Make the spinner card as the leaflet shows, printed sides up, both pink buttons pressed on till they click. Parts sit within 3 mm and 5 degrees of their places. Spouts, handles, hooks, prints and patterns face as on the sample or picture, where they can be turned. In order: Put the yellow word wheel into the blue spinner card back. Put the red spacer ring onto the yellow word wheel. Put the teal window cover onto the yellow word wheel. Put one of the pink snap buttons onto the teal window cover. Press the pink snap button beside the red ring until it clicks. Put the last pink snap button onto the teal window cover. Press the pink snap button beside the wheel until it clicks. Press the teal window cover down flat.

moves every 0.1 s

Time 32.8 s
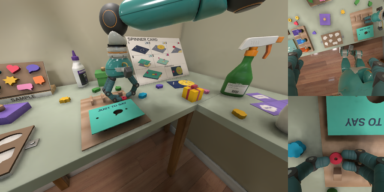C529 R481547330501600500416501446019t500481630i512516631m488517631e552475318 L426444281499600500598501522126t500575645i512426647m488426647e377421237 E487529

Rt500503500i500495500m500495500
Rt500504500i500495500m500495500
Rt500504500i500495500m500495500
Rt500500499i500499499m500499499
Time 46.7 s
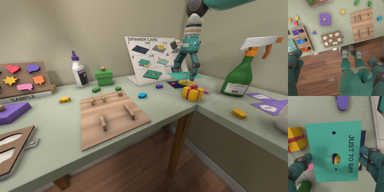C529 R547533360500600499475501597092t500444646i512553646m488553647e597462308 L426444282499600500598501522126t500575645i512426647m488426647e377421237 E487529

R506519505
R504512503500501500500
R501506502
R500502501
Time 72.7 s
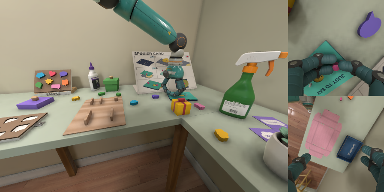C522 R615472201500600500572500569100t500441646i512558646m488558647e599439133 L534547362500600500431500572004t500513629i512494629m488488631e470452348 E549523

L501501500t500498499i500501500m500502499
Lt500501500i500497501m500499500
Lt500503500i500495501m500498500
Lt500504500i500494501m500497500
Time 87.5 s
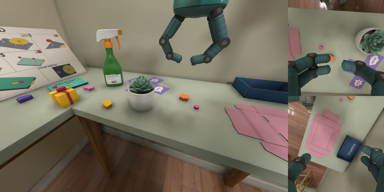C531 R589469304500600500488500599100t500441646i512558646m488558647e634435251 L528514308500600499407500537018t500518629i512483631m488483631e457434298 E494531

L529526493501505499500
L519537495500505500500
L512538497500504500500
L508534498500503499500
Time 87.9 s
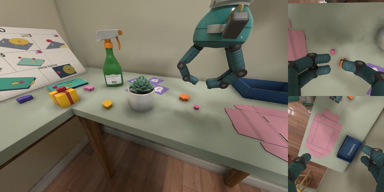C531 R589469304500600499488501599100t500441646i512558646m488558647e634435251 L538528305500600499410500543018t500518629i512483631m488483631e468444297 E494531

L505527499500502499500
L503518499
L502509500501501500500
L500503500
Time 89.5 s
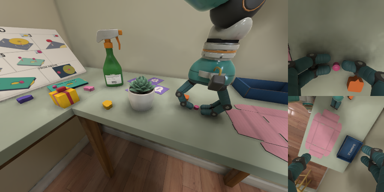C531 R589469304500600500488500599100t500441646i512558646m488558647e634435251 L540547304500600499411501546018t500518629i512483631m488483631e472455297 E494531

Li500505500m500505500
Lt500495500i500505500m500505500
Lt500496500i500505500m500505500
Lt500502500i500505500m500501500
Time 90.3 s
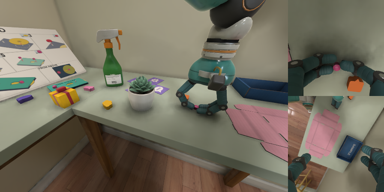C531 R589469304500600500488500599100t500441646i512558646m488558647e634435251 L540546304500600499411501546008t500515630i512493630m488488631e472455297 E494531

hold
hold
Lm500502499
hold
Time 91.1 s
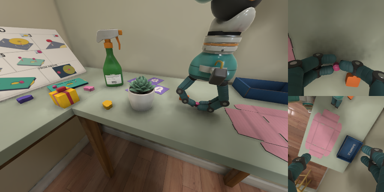C531 R589469304500600500488500599100t500441646i512558646m488558647e634435251 L539543305500600499411501545006t500514629i512492630m488489631e471453297 E494531

L496473501499498500500
L494464501500497500500
L493456501500496500500
L492452501500496500500
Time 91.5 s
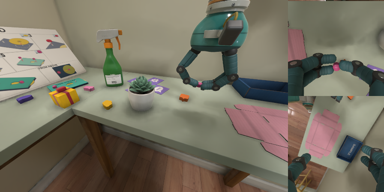C531 R589469304500600500488500599100t500441646i512558646m488558647e634435251 L537526306501600499409501541006t500514629i512492630m488489631e467443297 E494531

L492451501500496500500
L492451501499495500500
L490453501499495500500
L484463502500496500500
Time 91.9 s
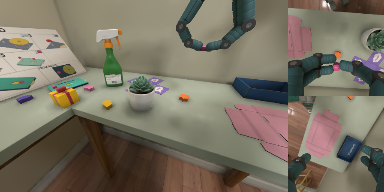C531 R589469304500600500488500599100t500441646i512558646m488558647e634435251 L532505306501600499406501534006t500514629i512492630m488489631e460431296 E494531

L475475503500496501500
L464488504499496501500
L455495505499496500500
L451500506500496500500
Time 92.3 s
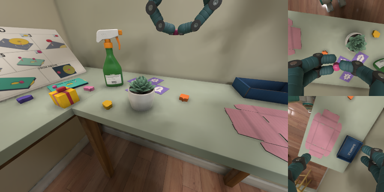C531 R589469304500600500488500599100t500441646i512558646m488558647e634435251 L515500308501600499404501529006t500514629i512492630m488489631e445425296 E494531

L450501506500495500500
L449501505500495501500
L450500505500496501500e456495489
L450500506499496500500
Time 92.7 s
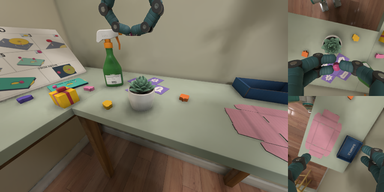C531 R589469304500600500488500599100t500441646i512558646m488558647e634435251 L493500311501600500402501522006t500514629i512492630m488489631e424424292 E494531

L450500507499495500500
L451500511500495501500
L453500517500495501500
L456500523500495500500
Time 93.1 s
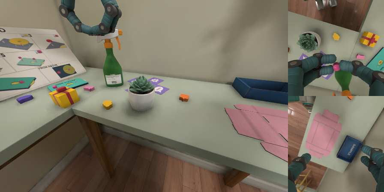C531 R589469304500600500488500599100t500441646i512558646m488558647e634435251 L471500317501600499401501514006t500514629i512492630m488489631e406425286 E494531

L459500528500496500500
L459500531500496501500
L459500531500495501500
L459501530500495500500e490503494
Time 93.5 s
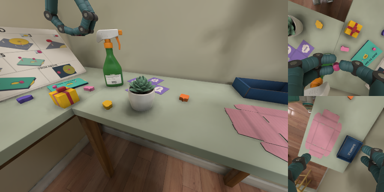C531 R589469304500600500488500599100t500441646i512558646m488558647e634435251 L453500331501600499400501507006t500514629i512492630m488489631e398429283 E494531

L460501530500495500500e493503496
L461501529501496501500e494508499
L464506527501496501500e496509501
L471517522500496500500
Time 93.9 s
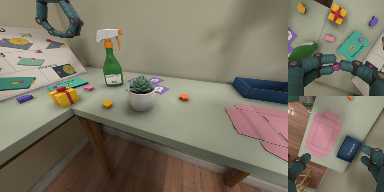C531 R589469304500600500488500599100t500441646i512558646m488558647e634435251 L437502344501600499400501500006t500514629i512492630m488489631e395432282 E494531

L478529517500496500500
L484540513501496501500
L487545511501495501500
L488547509500495500500
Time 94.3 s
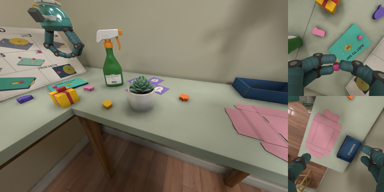C531 R589469304500600500488500599100t500441646i512558646m488558647e634435251 L430520349500600499400500494006t500514629i512492630m488489631e395441285 E494531

L488544508500496500500
L490537507501497501500
L492529506501497501500
L495521504
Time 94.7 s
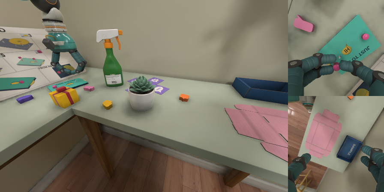C531 R589469304500600500488500599100t500441646i512558646m488558647e634435251 L426536352500600499401499489006t500514629i512492630m488489631e397450288 E494531

L496514503500499500500
L498506502
L500502500
hold
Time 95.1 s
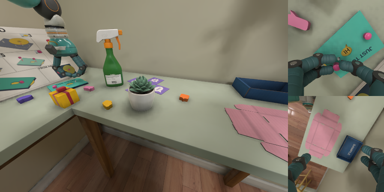C531 R589469304500600500488500599100t500441646i512558646m488558647e634435251 L425538352500600499401500488006t500514629i512492630m488489631e397452289 E494531

hold
L498504499
L497509499
L497509499
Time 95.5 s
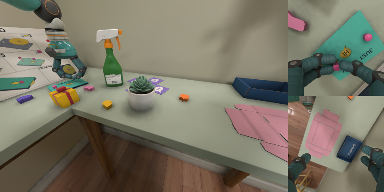C531 R589469304500600500488500599100t500441646i512558646m488558647e634435251 L424541352500600499401500488006t500514629i512492630m488489631e397453289 E494531

L499506500
L499505500
L500504500
L500503500
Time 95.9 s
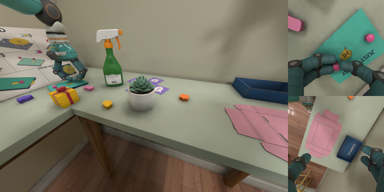C531 R589469304500600500488500599100t500441646i512558646m488558647e634435251 L424543352500600499401500488006t500514629i512492630m488489631e397454289 E494531

L500503500
L500503500
L500503500
hold
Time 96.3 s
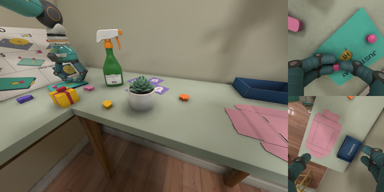C531 R589469304500600500488500599100t500441646i512558646m488558647e634435251 L424544352500600499401500488006t500514629i512492630m488489631e397455289 E494531

hold
hold
Lt500495497i500504498m500505497
L500501500t500494497m500506497
Lt500498499i500501499m500502499
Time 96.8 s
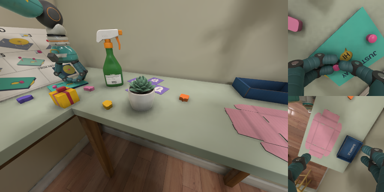C531 R589469304500600500488500599100t500441646i512558646m488558647e634435251 L424544352500600499401500488004t500513629i512495628m488489631e397455289 E494531

Lt500502500i500497501m500499500
Lt500503500i500495501m500498500
Lt500504500i500494501m500496500
Lt500504500i500495501
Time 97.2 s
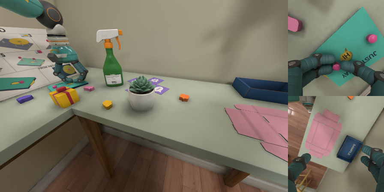C531 R589469304500600500488500599100t500441646i512558646m488558647e634435251 L424544352500600499401500488011t500517629i512490629m488486631e397455289 E494531

Lt500501500i500494501
Li500495501
Lt500502501i500494501m500497500
L500497500t500510500i500487500m500489499
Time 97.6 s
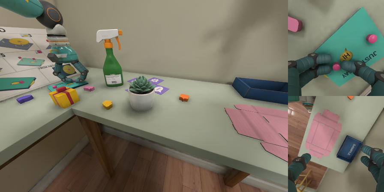C531 R589469304500600500488500599100t500441646i512558646m488558647e634435251 L424544352500600499401500488018t500519629i512483631m488483631e397455289 E494531

L500494500t500517503i500480504m500481504
L501491500t500518509i500475515m500475515
L502489500501500499500t500519516i500484514m500484514
L503488501t500512512i500493508
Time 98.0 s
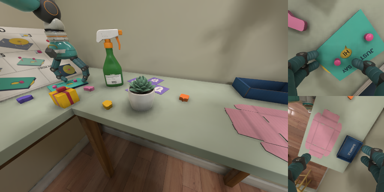C531 R589469304500600500488500599100t500441646i512558646m488558647e634435251 L425540352501600500401501488066t500542642i512458645m488459644e397453288 E494531

L505489501500500498500i500497503m500497503
L508491502500500497500
L510492503500500497500
L511493504500500497500
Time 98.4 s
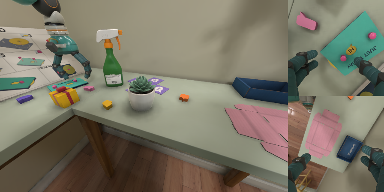C531 R589469304500600500488500599100t500441646i512558646m488558647e634435251 L429536353504600500401504488072t500545646i512456646m488456646e397452288 E494531

L511495504500500497500
L511498503501500497500
L511500503501500497500
L509500503500500497500
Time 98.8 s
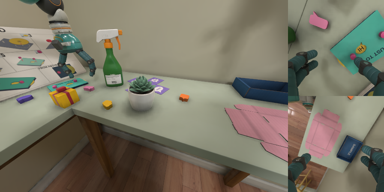C531 R589469304500600500488500599100t500441646i512558646m488558647e634435251 L434535355509600501401509488071t500544645i512456646m488456646e398452289 E494531

L508500502500500497500
L506501501
L503502501500500499500
L501501501
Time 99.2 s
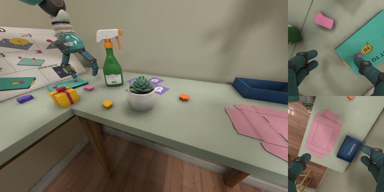C531 R589469304500600500488500599100t500441646i512558646m488558647e634435251 L436535355512599500401512488071t500545645i512456646m488456646e399453290 E494531

hold
hold
L500502500
L500504500
L500505500500500499500e500499499
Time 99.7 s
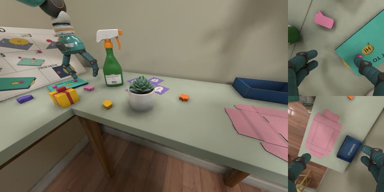C531 R589469304500600500488500599100t500441646i512558646m488558647e634435251 L436536355512599501401512488071t500545645i512456646m488456646e399454290 E494531

L500505500
L500505500501500498500t500501500
L500508500
L500511499500500497500
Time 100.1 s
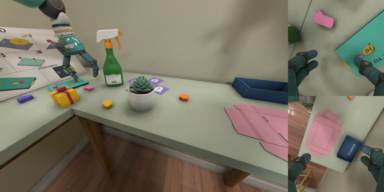C531 R589469304500600500488500599100t500441646i512558646m488558647e634435251 L436537356513599502402513488071t500544645i512456646m488456646e399453290 E494531

L501513499t500501501
L501515498499500497500
L501516498500501496500
L501517498
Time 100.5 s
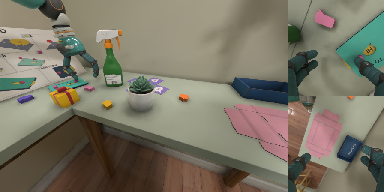C531 R587470304500600500488500599100t500441646i512558646m488558647e632436251 L434538356514599503402514488072t500545644i512456646m488456646e397454290 E494531

Lt500501502
hold
hold
L500512498499500497500
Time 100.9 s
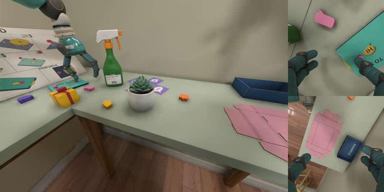C531 R589469304500600500488500599100t500441646i512558646m488558647e633435251 L436537356513599503402513488072t500545645i512456646m488456646e399454291 E494531

L500507499498500498500t500501502
L500503499498501499500
L500500499499501499500
L500498499500500499500t500501501
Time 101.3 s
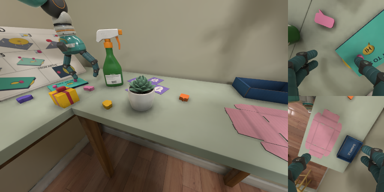C531 R589469304500600500488500599100t500441646i512558646m488558647e634435251 L436536355511599501401511489073t500546647i512456646m488456646e400453291 E494531

L500496499
Lt500500499
Lt500499499
Lt500499499
hold
Lt500497496i500504494m500504494
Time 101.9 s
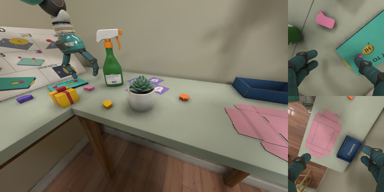C531 R589469304500600500488500599100t500441646i512558646m488558647e634435251 L436535355512599501401512488072t500545646i512456646m488456646e399452290 E494531

L499499500t500492491i500512484m500512484
L497498499500500501500t500489487i500512486m500511486
L495499499500500502500t500489488i500510491m500510491
L492500498499500502500t500492492i500510497m500510497
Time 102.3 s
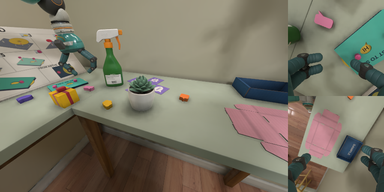C531 R589469304500600500488500599100t500441646i512558646m488558647e634435251 L435535355511599501401511488047t500533633i512470632m488469632e399452290 E494531

L489502497499500503500i500509499m500511499
L488503497500500504500t500497499i500507500m500507500
L489504497500500504500t500495500i500505500m500505500
L489505497499500503500t500492500i500505500m500504500
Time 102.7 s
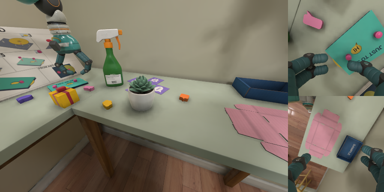C531 R589469304500600500488500599100t500441646i512558646m488558647e634435251 L430536354506600500401506488031t500527630i512479631m488479631e398451289 E494531

L488506497499500503500t500495500
L489507498500500503500t500496500
L491508498500500503500t500497500
L493508498t500501500
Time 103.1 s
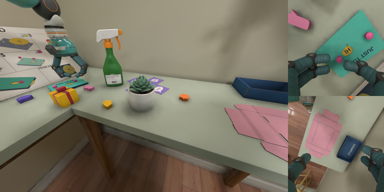C531 R589469304500600500488500599100t500441646i512558646m488558647e634435251 L425539353501600500401501488022t500521630i512482631m488482631e397452289 E494531

L496509499500500501500t500499499i500502499m500502499
L498510500t500498500i500501500m500501500
L500509500t500497499i500502499m500501499
L500508500t500497500i500503500m500503500
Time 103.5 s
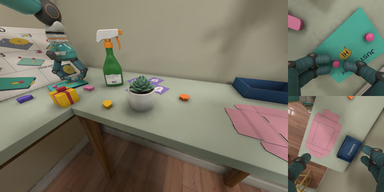C531 R589469304500600500488500599100t500441646i512558646m488558647e634435251 L424543352500600500401500488019t500519629i512484630m488483630e397454289 E494531

L500505500t500495500i500505500m500505500
L500503501
Lt500496500i500505500m500504500
L501501500t500496500i500505500m500505500
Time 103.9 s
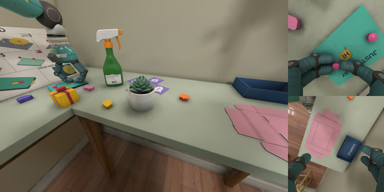C531 R589469304500600500488500599100t500441646i512558646m488558647e634435251 L424544353500600500401500488009t500515629i512489630m488488630e397455289 E494531

Lt500501500i500505500m500502500
L500501500i500505500m500499500
Lt500500499i500499500m500501500
Lt500496499i500500499m500502499
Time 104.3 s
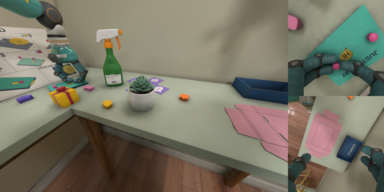C531 R589469304500600500488500599100t500441646i512558646m488558647e634435251 L424545353500600500401500488007t500515629i512493630m488489631e397455289 E494531

Lt500495498i500501498m500504498
Lt500495498i500503498m500505498
hold
L500498499t500496498
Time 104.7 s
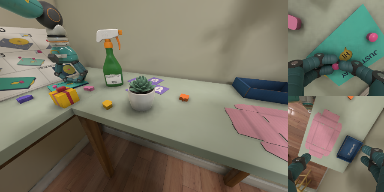C531 R589469304500600500488500599100t500441646i512558646m488558647e634435251 L424545353500600500401500488004t500513629i512495629m488489631e397455289 E494531

L500496499i500501500m500506497
L500496500t500496498
hold
hold
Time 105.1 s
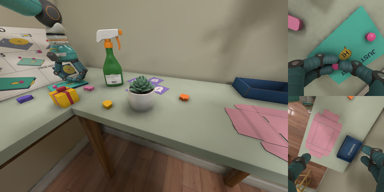C531 R589469304500600500488500599100t500441646i512558646m488558647e634435251 L424543352500600500401500488003t500513629i512496629m488489631e397455289 E494531

hold
L500497500t500497499m500506498
L500495500m500505498
L500495500t500498500i500499501
L500497500
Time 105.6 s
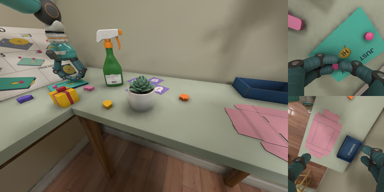C531 R589469304500600500488500599100t500441646i512558646m488558647e634435251 L424542352500600500401500488003t500513629i512495629m488489631e397454289 E494531

L500498500
Lt500498499m500504498
hold
Li500499501
Lt500499499
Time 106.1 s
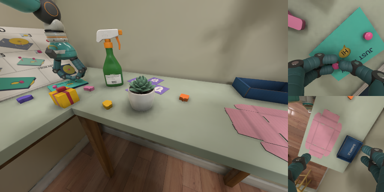C531 R589469304500600500488500599100t500441646i512558646m488558647e634435251 L424541352500600500401500488004t500513630i512495630m488489631e397453289 E494531

L501501499
hold
L501502499
L500503500
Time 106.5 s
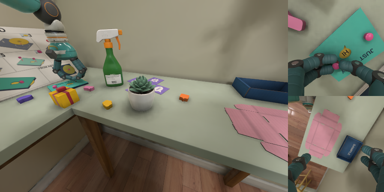C531 R589469304500600500488500599100t500441646i512558646m488558647e634435251 L424542352500600500401500488005t500513630i512494630m488489631e397454289 E494531

L500503500
L500503500
L500503500
L500503500
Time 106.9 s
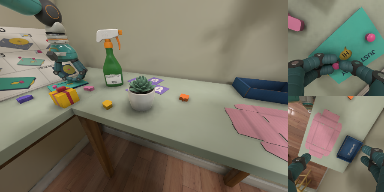C531 R589469304500600500488500599100t500441646i512558646m488558647e634435251 L424543352500600500401500488005t500513630i512494630m488489631e397454289 E494531

hold
hold
hold
Lt500494497i500502498m500507496
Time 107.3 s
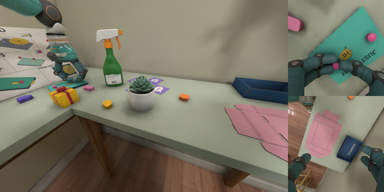C531 R589469304500600500488500599100t500441646i512558646m488558647e634435251 L424543352500600500401500488005t500513630i512494630m488489631e397455289 E494531

L500501500i500503498
Lt500498499i500501500m500502499
Lt500501500i500498501m500499500
Lt500503500i500496501m500498500
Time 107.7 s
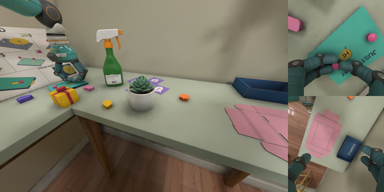C531 R589469304500600500488500599100t500441646i512558646m488558647e634435251 L424544352500600500401500488005t500514630i512495629m488488631e397455289 E494531

Lt500505500i500495501m500497500
Lt500505500i500494500m500496499
Lt500503500i500492501
Lt500499500
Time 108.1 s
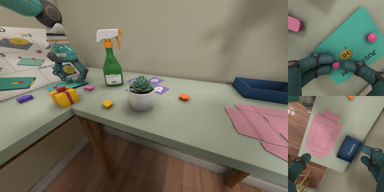C531 R589469304500600500488500599100t500441646i512558646m488558647e634435251 L424544352500600500401500488016t500518630i512487630m488484631e397455289 E494531

Lt500499500
Lt500499500i500498500
Lt500503500i500496500m500497500
L500497500t500511500i500488500m500489500
L500494500t500517503i500480505m500481505
